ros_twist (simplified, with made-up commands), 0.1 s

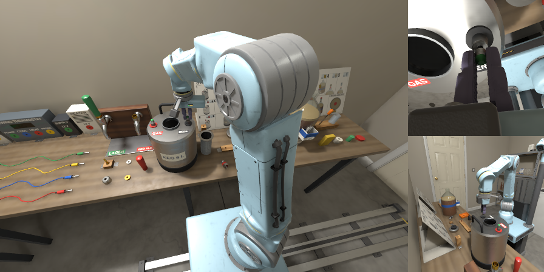R 477 154 265, 0 -2 -100, -21 -98 2, 10. Camera 18 169 633, 67 -13 -73, -19 -98 0

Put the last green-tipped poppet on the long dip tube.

twist: {linear: {x: 0.004, y: 0.001, z: -0.025}, angular: {x: 0.00, y: 0.00, z: 0.00}}
gripper: {position: 0.000}
